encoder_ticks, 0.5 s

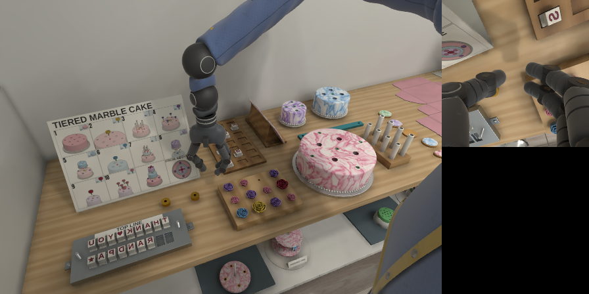R joints 95 43 -119 112 -65 -5 -52, 665 -240 936, -2 1 -100, -87 -49 1, 27, tips 0 -25 176, 15 24 178, -15 24 177. Torso joints 855. Camera 244 271 1563, 46 -62 -64, -82 -57 -3
3130,2532,696,3324,1311,1990,1453,27,0,-25,176,15,24,178,-15,24,177,855

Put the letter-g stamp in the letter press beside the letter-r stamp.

3167,2613,637,3238,1343,2029,993,27,0,-25,176,15,24,178,-15,24,177,855
